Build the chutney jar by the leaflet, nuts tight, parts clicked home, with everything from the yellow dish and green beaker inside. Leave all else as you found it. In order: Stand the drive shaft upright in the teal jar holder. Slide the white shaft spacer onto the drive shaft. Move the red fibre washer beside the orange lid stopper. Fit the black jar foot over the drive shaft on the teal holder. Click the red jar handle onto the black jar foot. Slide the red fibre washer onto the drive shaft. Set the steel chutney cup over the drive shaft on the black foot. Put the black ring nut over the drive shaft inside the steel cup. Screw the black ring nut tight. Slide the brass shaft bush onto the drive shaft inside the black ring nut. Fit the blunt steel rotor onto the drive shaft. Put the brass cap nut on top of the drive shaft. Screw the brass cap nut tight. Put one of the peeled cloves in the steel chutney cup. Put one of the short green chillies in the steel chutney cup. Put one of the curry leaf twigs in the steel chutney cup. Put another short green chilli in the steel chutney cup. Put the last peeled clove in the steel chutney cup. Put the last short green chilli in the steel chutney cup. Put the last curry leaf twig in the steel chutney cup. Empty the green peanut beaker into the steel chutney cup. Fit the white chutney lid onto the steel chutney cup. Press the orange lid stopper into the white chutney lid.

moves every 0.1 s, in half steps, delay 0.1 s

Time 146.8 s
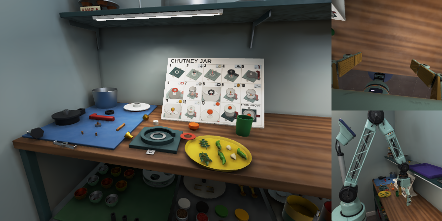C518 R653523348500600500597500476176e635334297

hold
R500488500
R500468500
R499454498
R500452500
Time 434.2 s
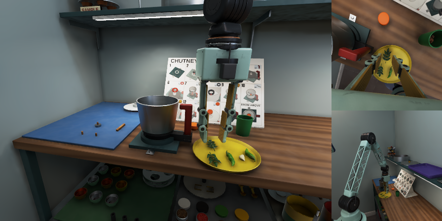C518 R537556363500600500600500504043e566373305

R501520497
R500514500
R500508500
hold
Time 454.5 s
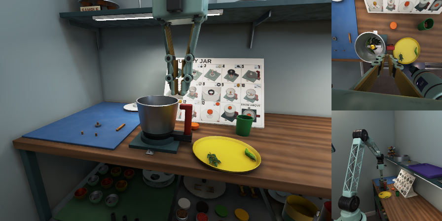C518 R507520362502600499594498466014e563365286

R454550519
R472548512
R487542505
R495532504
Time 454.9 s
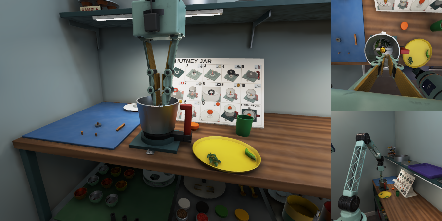C518 R497529367501600499594498466014e553372294

R498520501
hold
hold
R502500499
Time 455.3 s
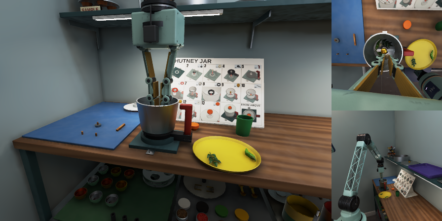C518 R496534367500600500594500466014e552373296

hold
hold
hold
R500500500500500500509
hold
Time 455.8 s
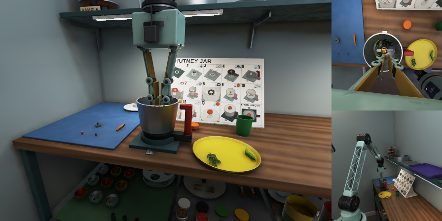C518 R496534367500600500594500466014e552373296

hold
hold
hold
hold
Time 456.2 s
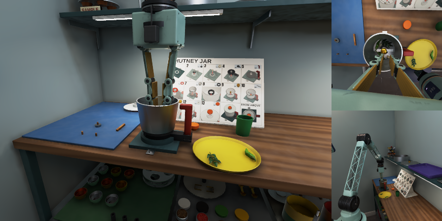C518 R496534367500600500594500466023e552373296

hold
R500488500
R504472498500500500497
R516450496500498500497
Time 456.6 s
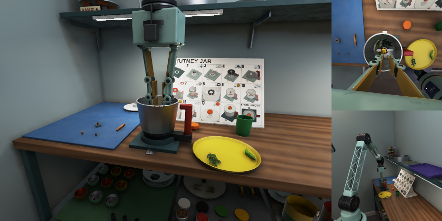C518 R496532367500600500594500466023e552373296

R530436494500496500500
R555434486500494500500
R575444482499490498500
R590454477499488498500
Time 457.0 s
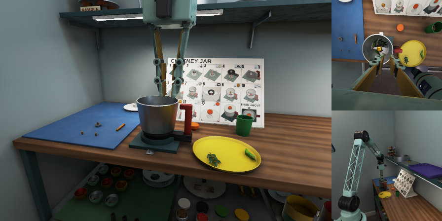C518 R505520365499600501595501469020e560367288

R592466476498488496500
R592484476498488496500
R589504480498488496500
R585526480498486496500
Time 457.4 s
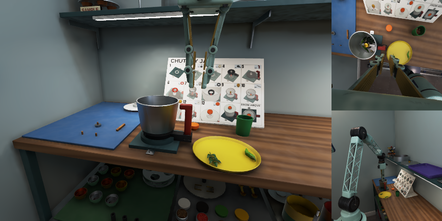C518 R524514360498600501598502479020e574360278

R578546480498486494500
R573566482498488494500
R571580483498488496500
R571586483498486496500
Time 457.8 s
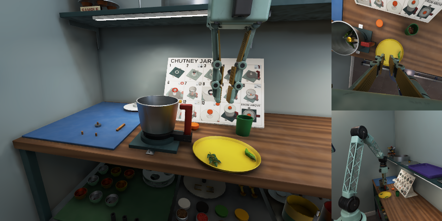C518 R541525356499600500599501488020e580358278

R569582484501486497500
R563578484501488497500
R555570486501490497500
R537558491
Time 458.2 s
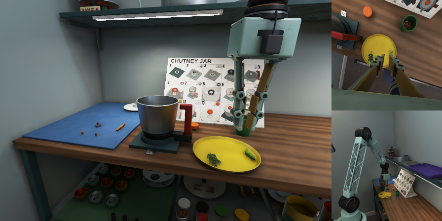C518 R557544352498600500600502499020e582362289

R519544494500498496500
R507530497
R502520499501498497500
hold
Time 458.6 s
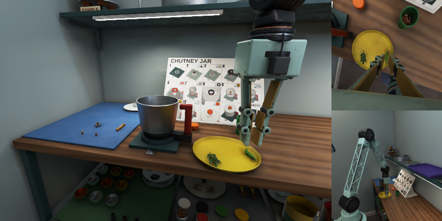C518 R559551351500600500600500500020e581365294

R500502500
hold
hold
hold
R499508498
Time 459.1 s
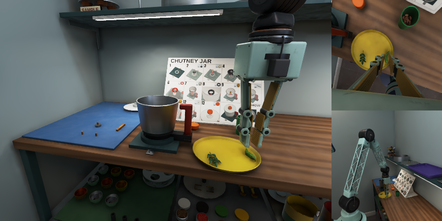C518 R559552351500600500600500501020e580365295

R498516496
R497524497
R496526500
R492524501
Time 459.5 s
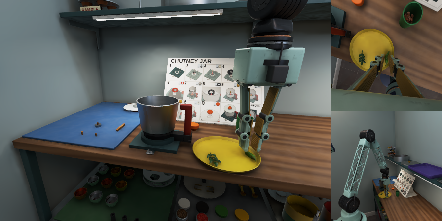C518 R559556350500600500600500501020e579366298

R488516503
R490510502
R493508503
hold
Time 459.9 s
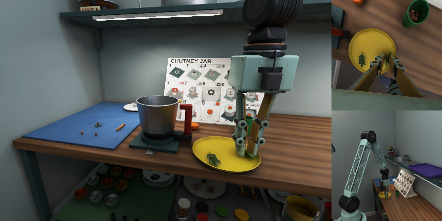C518 R557559351500600500600500500020e576369301

hold
hold
hold
hold
R500500500500500500492
